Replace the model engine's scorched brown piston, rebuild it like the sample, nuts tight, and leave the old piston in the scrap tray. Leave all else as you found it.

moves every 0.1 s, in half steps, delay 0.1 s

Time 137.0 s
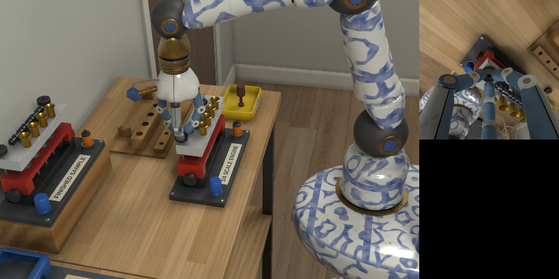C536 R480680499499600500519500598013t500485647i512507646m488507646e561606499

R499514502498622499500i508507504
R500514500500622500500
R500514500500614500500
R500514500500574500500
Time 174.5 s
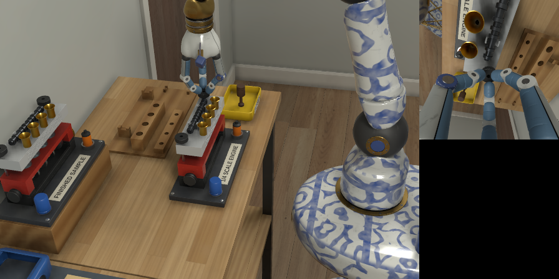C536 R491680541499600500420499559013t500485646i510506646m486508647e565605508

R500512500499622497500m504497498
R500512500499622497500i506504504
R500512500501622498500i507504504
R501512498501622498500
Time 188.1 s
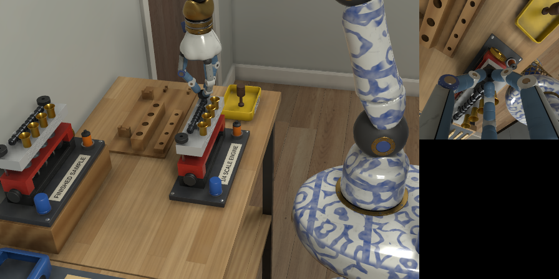C536 R492681541500600501599500486012t500486647i511507646m487508647e564606506

R500492500498496499500
R501492503498456499500i509509505
R499496502499414502500i501500500m499502501
R500498500499392502500i495493497m497504502
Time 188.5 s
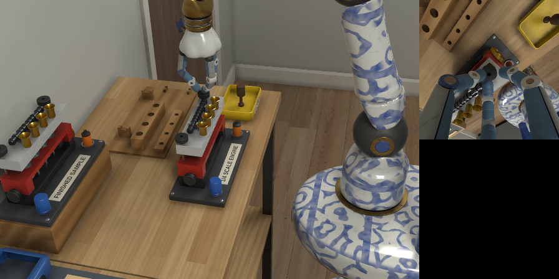C536 R492680542501600500600499508017t500486647i520515651m491503644e564606507

R500500500500388500500i493492496
R500500500500388500500
R500500500500388500500
R500500500500388500500
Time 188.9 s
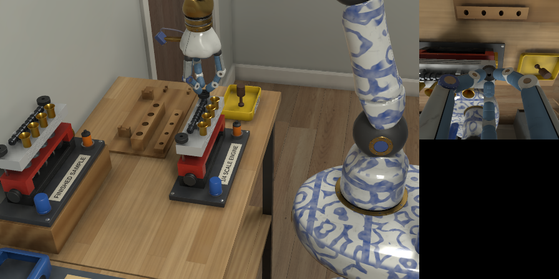C536 R491679542500600500562500579013t500486647i513508647m488507646e564606507

R500500500500386500500
R500500500500386500500
R502500501500386500500
R500500500501388498500
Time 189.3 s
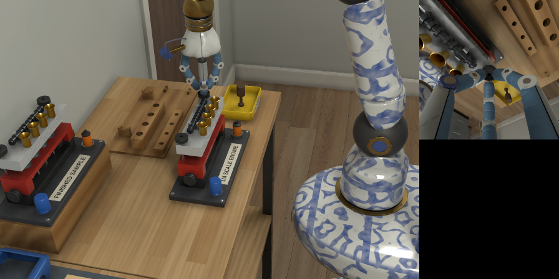C536 R492679542500600500482500598013t500486647i513507647m488507646e565606508

R500500500501388498500
R500500500500388500500
R500502500500396500500
R500510500500434500500
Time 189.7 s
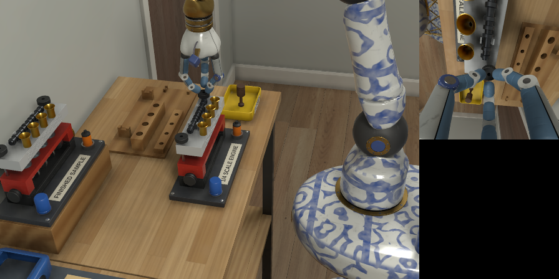C536 R492680542500600500415499553013t500486647i513507647m488507646e565606508

R500518500498484499500
R500514500498542499500
R500512500500590500500
R500512500500610500500
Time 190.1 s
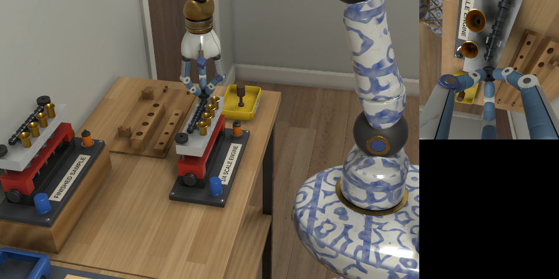C536 R491681542500600500417500555013t500486647i513507647m488507645e565606508

R500510500498614499500m498501502
R500510500498616499500
R499510497500616500500i498500499
R498512499500616500500
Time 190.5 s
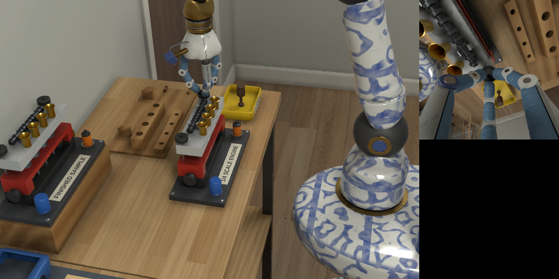C536 R492681542500600500485500599013t500486647i514507647m489507645e565606508

R498512499500616500500m497500503
R498510499500616500500
R498510499499614502500i497501499
R498512499499614502500m496501503
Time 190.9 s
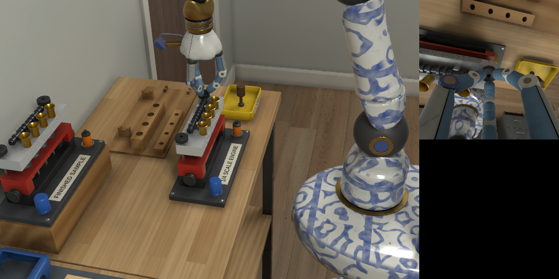C536 R492681542500600500564499577013t500486647i513507647m489507646e564606507

R498512499500614500500e494500490
R496512500500614500500m495501503
R496510500500610500500i498499500
R497500501500568500500m493499504
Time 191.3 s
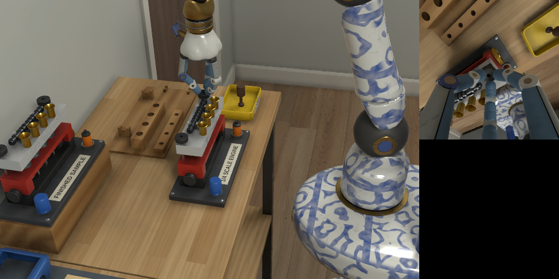C536 R492681542500600500600500505013t500486647i513508647m490509646e563606506

R496492500502520501500t500497500i501500500m490500504
R496492498502464501500t500491500i508504500m484502503
R501496498500422500500t500490500i510505500m488504500
R500498500500402500500m496503498
